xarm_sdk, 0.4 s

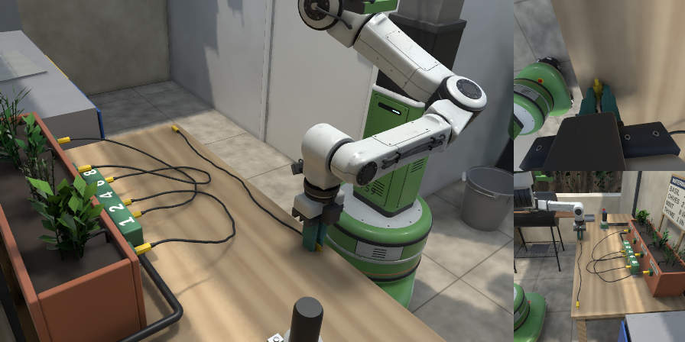R 582 290 12, 0 0 -100, 100 0 0, 14. Base. Camera 1110 761 613, -52 -67 -53, -80 59 5
arm.set_servo_cartesian([581.8, 290.4, 12.0, 180.0, 0.0, 89.9])
arm.set_gripper_position(123)
base.move(0.0, 0.0, 0.0)

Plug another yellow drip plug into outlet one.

arm.set_servo_cartesian([582.7, 290.3, 20.7, 179.9, -0.1, 89.9])
arm.set_gripper_position(4)
base.move(-0.1, 0.0, 0.0)
